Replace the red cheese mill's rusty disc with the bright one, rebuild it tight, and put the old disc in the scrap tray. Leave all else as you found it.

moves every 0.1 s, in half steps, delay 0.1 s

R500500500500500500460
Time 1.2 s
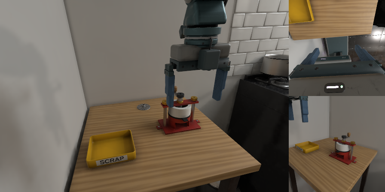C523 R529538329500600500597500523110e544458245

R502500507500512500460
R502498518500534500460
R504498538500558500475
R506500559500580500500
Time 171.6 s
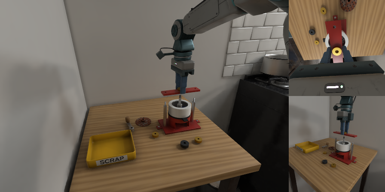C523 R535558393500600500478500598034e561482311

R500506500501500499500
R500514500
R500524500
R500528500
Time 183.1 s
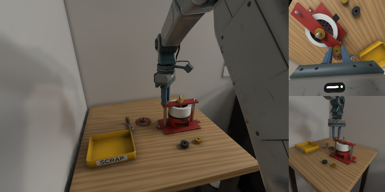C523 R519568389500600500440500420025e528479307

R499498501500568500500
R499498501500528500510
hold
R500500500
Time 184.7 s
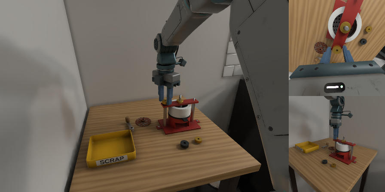C523 R519568389500600500576500436035e538479309

R500500500500380500500
R499500499500378500500
R500500500500378500500
R500502500497378500500e535510509
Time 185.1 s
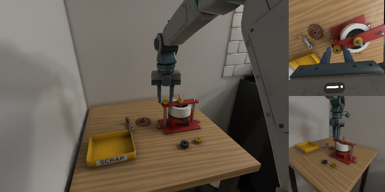C523 R519568389500600500599500516035e543479310

R500502500499378499500
R500500500500380500500
R499500499499380501500
R500500500499378501500
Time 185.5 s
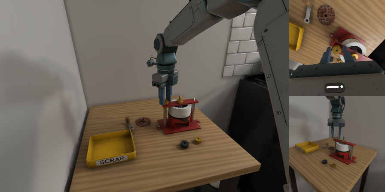C523 R519568389500600500543500590035e550481312

R501500501500378500500
R501500499500380500500
R499502499500380500500e536518511
R500502500500388500500
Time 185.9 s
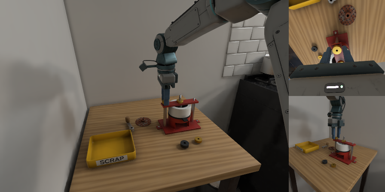C523 R519568389500600500470500595035e556484313

R501500501500428500500
R500498500500470500500
hold
hold
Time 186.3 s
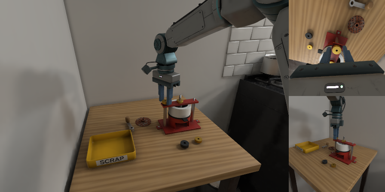C523 R519568389500600500441500581035e559486314

R500500500500502500482
hold
R500500500
hold
R500500500500508500500
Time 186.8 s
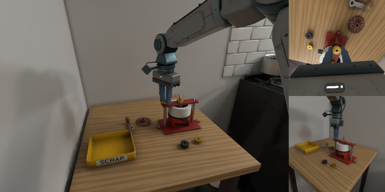C523 R519568389500600500441500581025e559486314

R500500500500546500500
R500500500500590500500
R501500499500616500500
R501500499500620500500
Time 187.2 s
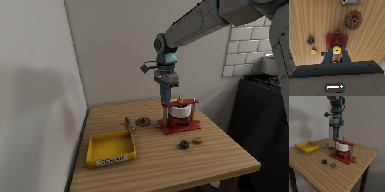C523 R519568389500600500479500598025e555483313

R501500499500620500500
R501498499501622499500
R501498499501622499500
R501498499501622499500e476490494
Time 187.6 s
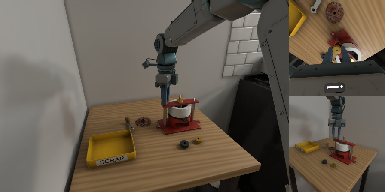C523 R519568389500600500560500580025e548481311

R501498499501622499500
R501498499501622499500
R501498499501622499500
R501498499501620499500
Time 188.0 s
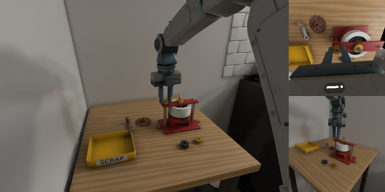C523 R519568389499600500600501495025e543479310

R500498500500620497500
R500498500500622497500
R500498500501622499500
R500498500501622499500
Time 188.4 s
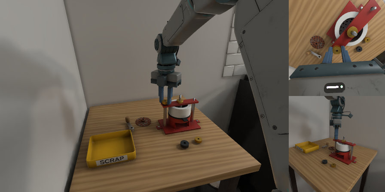C523 R519568389500600500570500428025e536479309

R500498500501620499500
R500498500501620499500e477502496
R500498500501622499500
R500498500500622500500
